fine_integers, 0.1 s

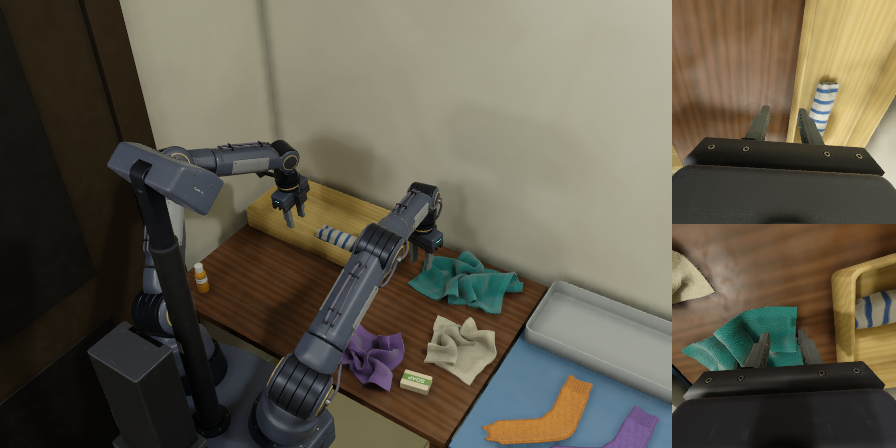R 664 -152 85, 0 0 -100, 19 98 0, 40. L 565 200 161, 10 0 -100, 100 0 10, 40. Base. Camera -607 -828 1376, 62 47 -63, 57 -82 -5
66353,-15198,8513,3012,31238,-2,4006,56533,19995,16062,21734,21658,1001,4018,0,0,0

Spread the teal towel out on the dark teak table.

66492,-15263,7319,3238,31225,-8,4006,56536,19996,16058,21746,21666,975,4018,-3,2,1
